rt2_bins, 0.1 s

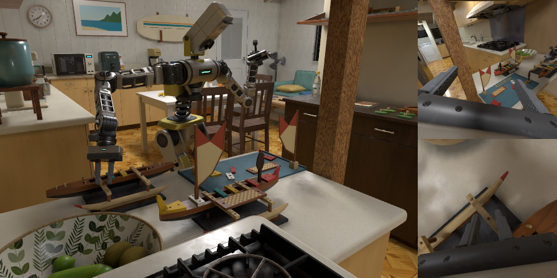R 207 -749 837, 35 -45 -82, -79 -61 0, 30. L 311 239 1211, 57 -82 -7, -77 -50 -38, 110. Base. Camera 1042 -1322 1276, -54 79 -29, 82 57 0

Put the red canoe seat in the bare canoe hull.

0 128 129 134 128 128 128 186 128 128 128 128 128 128 0 128 128 128
